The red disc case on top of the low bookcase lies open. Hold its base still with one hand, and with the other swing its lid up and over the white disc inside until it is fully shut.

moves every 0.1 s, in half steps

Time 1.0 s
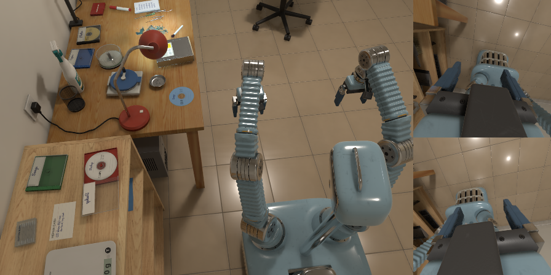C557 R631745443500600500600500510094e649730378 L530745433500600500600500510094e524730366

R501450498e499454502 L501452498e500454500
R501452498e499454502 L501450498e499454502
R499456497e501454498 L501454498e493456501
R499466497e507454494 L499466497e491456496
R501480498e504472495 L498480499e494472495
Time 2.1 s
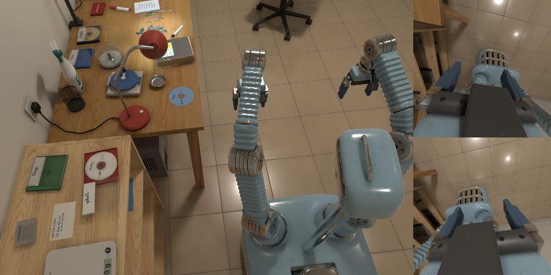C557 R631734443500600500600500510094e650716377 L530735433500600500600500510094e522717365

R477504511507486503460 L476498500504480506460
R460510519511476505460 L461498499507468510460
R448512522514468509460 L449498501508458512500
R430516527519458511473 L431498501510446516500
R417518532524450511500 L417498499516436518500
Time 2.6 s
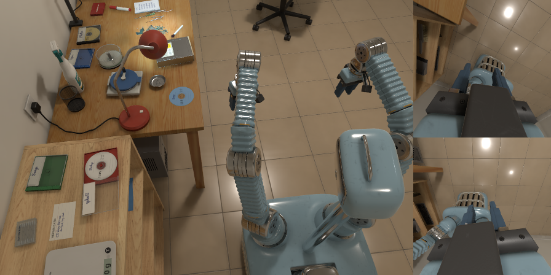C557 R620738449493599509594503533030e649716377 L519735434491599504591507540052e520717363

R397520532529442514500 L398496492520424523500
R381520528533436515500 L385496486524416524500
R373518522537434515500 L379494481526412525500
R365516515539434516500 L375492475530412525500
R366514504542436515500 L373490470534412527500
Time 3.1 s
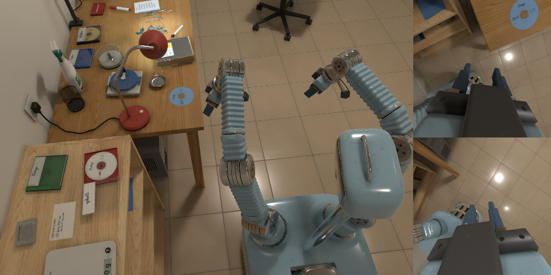C557 R590744456472592528563496578030e647716376 L490735431466594508538506592052e514717355

R369510497543440516500 L374488463536416528500
R373506487546442515500 L374488457536418528500
R379504481546446515500 L377488452537422528500
R384502475547450513500 L380488449541426530500
R391500469548454511500 L387488445541430530500
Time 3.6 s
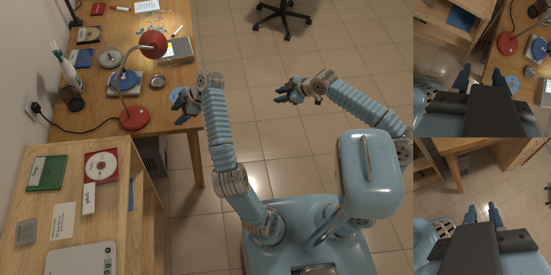C557 R558746453446574540522466592030e646715374 L458733420440580503471475592052e509718347

R398498463548456511500 L390488442543434531500
R405496458550460510500 L394488439544436534500
R415494454550466510500 L399490438544442534500
R423494451551470508500 L405492438544446534500
R438494453549474508500 L412492442543452531500
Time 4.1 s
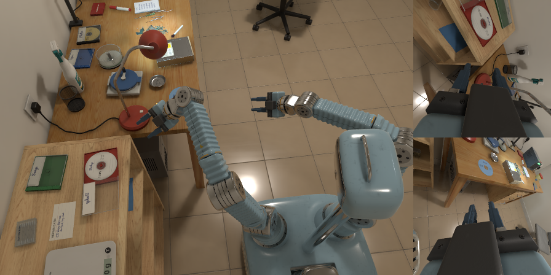C557 R534746443427550546497430572030e644714372 L430731405422562492443434549052e505719339

R448496456548480507500 L422494446541458530500
R459496459544484505500 L432496451537466528500
R466496460538488504500 L441498455532472526500
R478496468531492504500 L453498463527478522500e491506487
R485496471530494503500 L462500469524482520500
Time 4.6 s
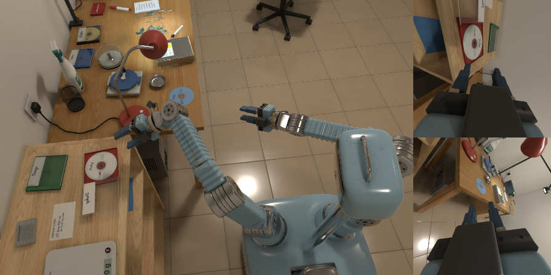C557 R524747434419530550492409542030e638713362 L413731393413546484452413508052e504720335

R490494478526496501500 L470500475519486516500
R495492482520498500500 L474498479516490512500
R497494488513500500500e485500475 L483498485511492510500
R500496491509500500500e490500484 L492498489507496508500
Re493500492 L498496495503498504500
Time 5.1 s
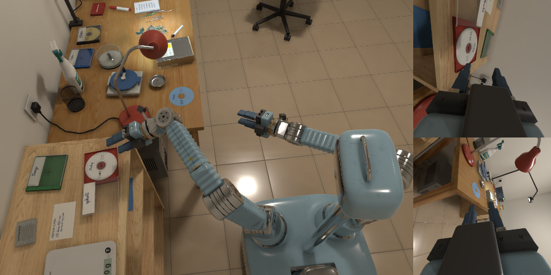C557 R522746430418522552491404527030e632713352 L407732389410539482461408493052e503720334

R502496496502500501500
hold
hold
R501498498
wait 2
L504492497
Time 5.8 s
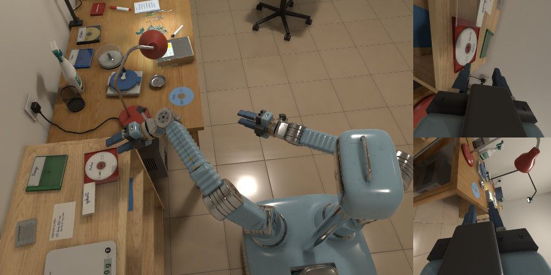C557 R522746429418521552492404526030e631713351 L406732389410539481462408492052e503720334

hold
L504494497
hold
hold
L487500494
L467504489502498501500
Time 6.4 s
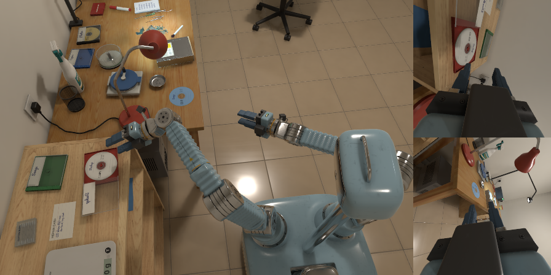C557 R522746429418521552492404526030e631713351 L406732388410539481461408492052e503720334

L442510482
L422516477
L406520474
L402520474
L408520475
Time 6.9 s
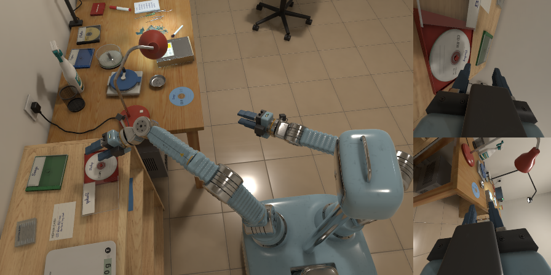C557 R522746429418521553492404526030e631713351 L385737383410540480461408491052e503720349

L422520479
L440520483
L459520488
L477518492
L491514496
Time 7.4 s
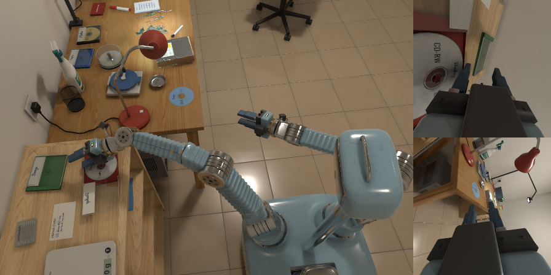C557 R522746429418521552492404526030e631713351 L371743380410539481462408491052e498725362

L498510499
L503508499
hold
hold
hold
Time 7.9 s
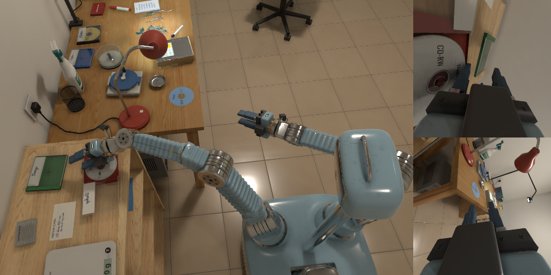C557 R522746429418521552492404526030e631713351 L370745380410539481462408491051e498725362

L508500497500506500500
L517500497500512500500
L530500492501516498500
L536500493501522498500
L544502492501526498500
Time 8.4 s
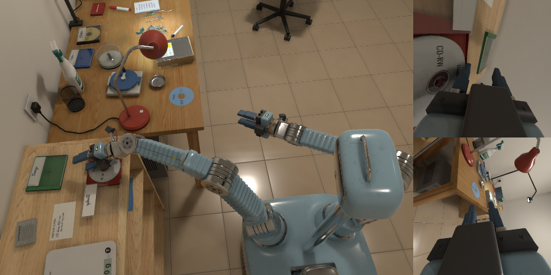C557 R522746430418521552492404526030e631713351 L375745379408538491462408496051e502721351

L546504491501528498500
L551504491501530498500
L551502491501530498500
L548502491501526498500
L542502491501524498500e506522417
